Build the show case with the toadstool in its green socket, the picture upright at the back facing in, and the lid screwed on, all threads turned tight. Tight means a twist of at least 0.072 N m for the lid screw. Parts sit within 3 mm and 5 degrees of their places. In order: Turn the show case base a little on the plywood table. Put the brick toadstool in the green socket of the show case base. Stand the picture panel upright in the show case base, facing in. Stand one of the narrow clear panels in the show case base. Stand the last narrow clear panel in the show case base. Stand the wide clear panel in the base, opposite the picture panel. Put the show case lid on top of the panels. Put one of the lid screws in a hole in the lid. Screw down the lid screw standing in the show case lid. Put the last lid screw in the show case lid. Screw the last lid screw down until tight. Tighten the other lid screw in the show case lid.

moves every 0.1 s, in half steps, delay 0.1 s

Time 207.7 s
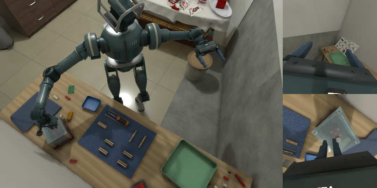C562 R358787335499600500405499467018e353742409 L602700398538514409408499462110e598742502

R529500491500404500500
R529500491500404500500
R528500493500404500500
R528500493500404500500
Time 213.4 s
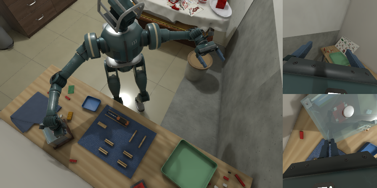C562 R371798330500600500479500598008e361752404 L602700398538514409408499462110e598742502

R503502497500544500500
hold
hold
R503502497499502499500
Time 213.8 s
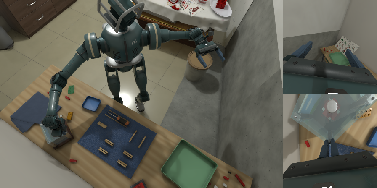C562 R371798330499600501505499600008e362753404 L601700399538514409408499462110e598742502

hold
hold
R503502497500500500510
R503502497500500500507
hold
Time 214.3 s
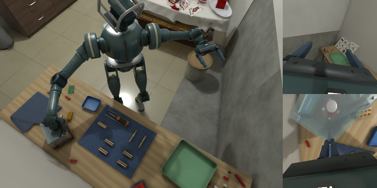C562 R371798330499600500505500600015e362753404 L602700398538514409408499462110e598742502

hold
hold
hold
R500502500499502499485
hold
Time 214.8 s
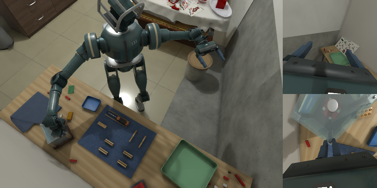C562 R371798330500600500505500600009e362753404 L602700398538514409408499462110e598742502

R500502497500500500500
hold
hold
R500504497499504499500
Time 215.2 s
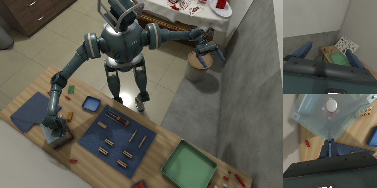C562 R371798330500600501505499600008e362753404 L602700399538514409408499462110e598742502

R500504497499516499500
R500504497500536500500
R500504497500552500500
R500504497500558500500
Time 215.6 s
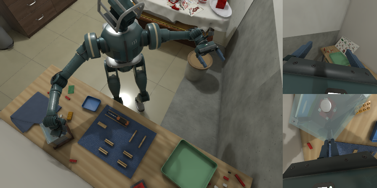C562 R371798330500600501527499596008e362753404 L602700399538514409408499462110e598742502

R500504497500558500500
R500504497500556500500
R500504497499558499500
R500504497499558499500
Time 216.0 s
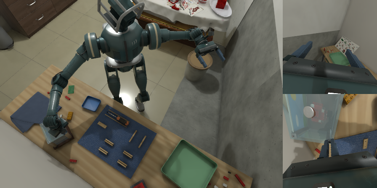C562 R371798330500600500563500577008e363754404 L602700399538514409408499462110e598742502

R499504499500546500500
hold
R499504499500508500500
hold
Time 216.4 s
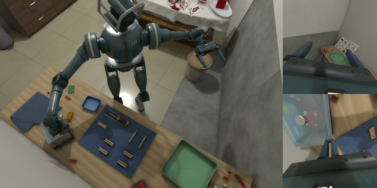C562 R371798330500600500577500563008e363755404 L602700398538514409408499462110e598742502

hold
R499504499500500500510
R499504499500500500507
hold
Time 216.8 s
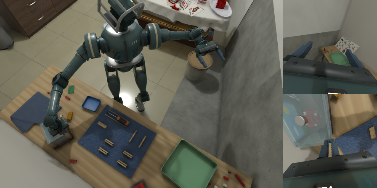C562 R371798330500600500577500563015e363755404 L602700399538514409408499462110e598742502

hold
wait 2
R497502497500490500500
R497500497500476500500
R499500499500456500500
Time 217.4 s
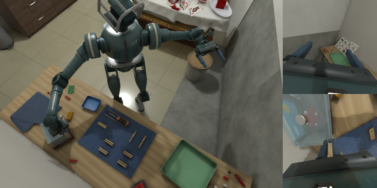C562 R371798330500600501572500569015e363754404 L602700398538514409408499462110e598742502

R500500500500440500500
R500502500500432500500
R500504500500434500500
R501504499500458500500
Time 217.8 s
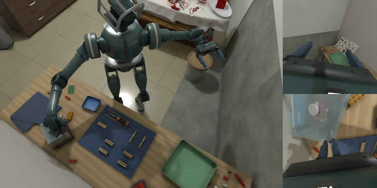C562 R371798330500600501534500594015e362753404 L602700398538514409408499462110e598742502

hold
hold
R500504500499500499500
hold
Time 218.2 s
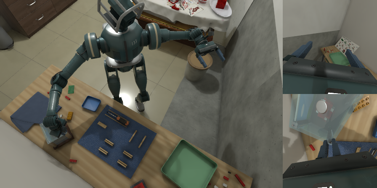C562 R371798330500600500527500596015e362753404 L602700398538514409408499462110e598742502

hold
R500504500500502500485
hold
hold
R500504497
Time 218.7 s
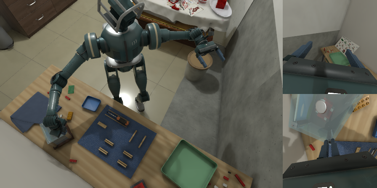C562 R371798330500600500527500596009e362753404 L602700399538514409408499462110e598742502

hold
R503504497500502500500
R504504498500508500500
R504504498500526500500
R504504498500546500500e507512501
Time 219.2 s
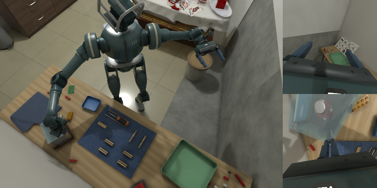C562 R371798330500600500534500594008e362753404 L601700398538514409408499462110e598742502

R504504498499556499500
R504504498499558499500
R504504498501558499500
R503504500501558499500
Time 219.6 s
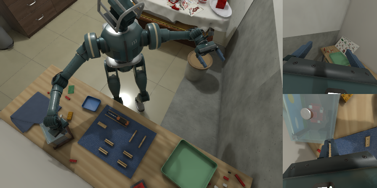C562 R371798330499600500568500573008e363755404 L601700398538514409408499462110e598742502

R503504500500558500500
R503504500500556500500
R501504501501536499500
hold
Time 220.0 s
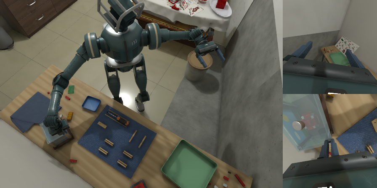C562 R371798330499600500589501546008e364756404 L601700398538514409408499462110e598742502

hold
R501504501500502500510
hold
hold
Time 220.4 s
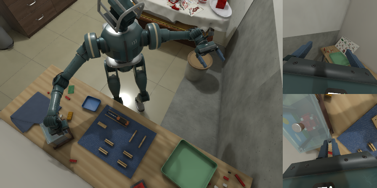C562 R371798330499600500590501545018e364756404 L601700398538514409408499462110e598742502

R501504501501502499500
hold
hold
R501492501500500500540
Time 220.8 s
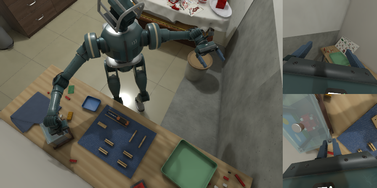C562 R371798330500600500590500544018e364756404 L602700398538514409408499462110e598742502

R503478503500500500540
R502452504499498501540
R502434507495492503540
R502436513490482505500
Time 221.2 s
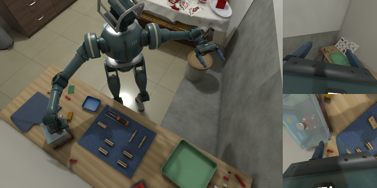C562 R372789331499600498588502547048e362753404 L602700398538514409408499462110e598742502

R504446517488476508500
R505458518485472511500
R507466519485472511500
R507472519485472511500
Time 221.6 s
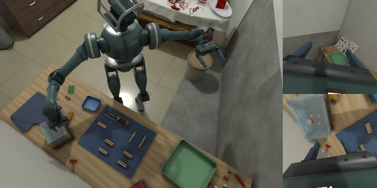C562 R373779334493599487577514562070e356751409 L602700398538514409408499462110e598742502

R507476519485472511500
R507480519485470511500
R507480519485470508500
R507484517488476508500
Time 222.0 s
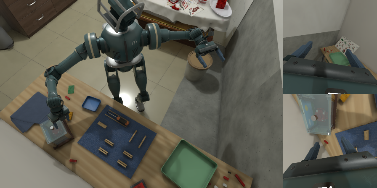C562 R374774338490596474561527575070e349748417 L602700398538514409408499462110e598742502

R506488511492484506500
R504494504496492502500
hold
hold
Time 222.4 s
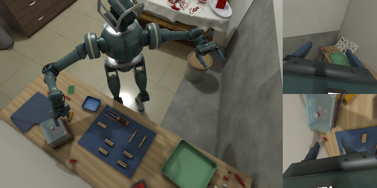C562 R375773340490594469554531578070e347746420 L602700398538514409408499462110e598742502

hold
hold
hold
hold
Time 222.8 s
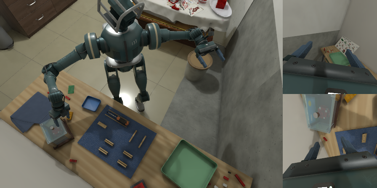C562 R375773340490595469554531578070e347746420 L602700398538514409408499462110e598742502

hold
hold
hold
hold
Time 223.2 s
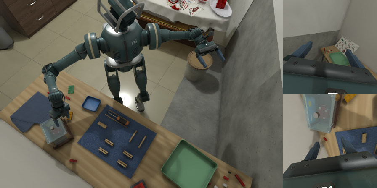C562 R375773340490595469554531578070e347746420 L602700398538514409408499462110e598742502

done
